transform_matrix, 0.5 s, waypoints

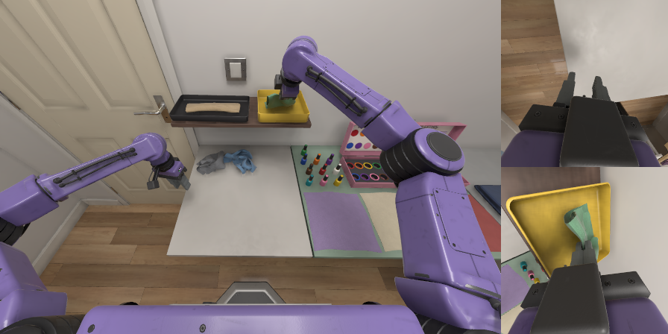R 734 -124 373, 63 0 -78, 78 1 63, 5. L 496 268 131, 0 -14 -99, -25 -96 14, 35. Base. Head 0 50. Camera 127 0 679, 64 0 -77, 0 -100 0
right matrix: -0.009 0.775 0.632 0.734 1.000 0.010 0.002 -0.124 -0.004 0.632 -0.775 0.373; gripper: 0.005
left matrix: 0.967 -0.255 0.003 0.496 -0.252 -0.957 -0.141 0.268 0.039 0.136 -0.990 0.131; gripper: 0.035
base: 0.000 0.000 0.000
head: -0.001 0.872

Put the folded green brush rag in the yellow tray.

right matrix: -0.010 0.850 0.526 0.719 1.000 0.010 0.002 -0.124 -0.003 0.526 -0.850 0.342; gripper: 0.004
left matrix: 0.967 -0.255 0.004 0.496 -0.252 -0.957 -0.141 0.268 0.040 0.136 -0.990 0.131
